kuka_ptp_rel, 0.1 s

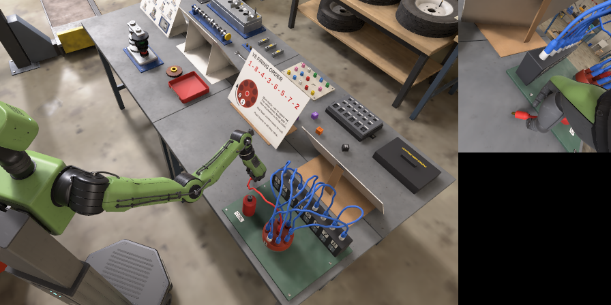R joints 41 37 52 -98 82, 513 -564 882, 2 17 -98, -31 -93 -17, 16, tips 15 25 124, 15 69 125, 6 43 74, -10 40 66. Torso joints 718. Base. Camera -247 -697 2113, 56 18 -81, 31 -95 0

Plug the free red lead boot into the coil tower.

PTP_REL {A1 0.13, A2 -0.16, A3 -0.63, A4 0.56, A5 0.37}
GRIP(16.4)
